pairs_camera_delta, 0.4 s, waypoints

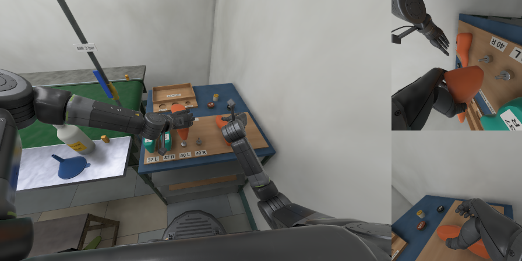R 182 -71 684, -27 -19 94, 95 -23 23, 70, tips 15 4 124, 21 89 125, 4 90 125, -12 89 122, -27 88 109. L -67 -44 639, -14 -17 98, -99 11 -12, 48, tips 17 -15 124, 21 -78 126, 4 -78 125, -12 -72 122, -28 -74 110. Base. Head -5 50. Camera 1457, 0 -64 -77

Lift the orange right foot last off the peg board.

R: position x=+10 y=+22 z=+4 rotation rx=-9.7 ry=+9.0 rz=-0.5 thumb thumb_x=+0 thumb_y=+0 thumb_z=+0 index index_x=+0 index_y=+0 index_z=+0 middle middle_x=+0 middle_y=+0 middle_z=+0 ring ring_x=+0 ring_y=+1 ring_z=+0 little little_x=-1 little_y=+3 little_z=-1 | L: position x=-2 y=+19 z=+24 rotation rx=+1.4 ry=-0.9 rz=+2.0 grip=-15 thumb thumb_x=-2 thumb_y=-33 thumb_z=-9 index index_x=-1 index_y=+20 index_z=-4 middle middle_x=+0 middle_y=+12 middle_z=-4 ring ring_x=+0 ring_y=+3 ring_z=+0 little little_x=+0 little_y=+0 little_z=+0 | base forward=+0 left=+0 turn_left=+0.0
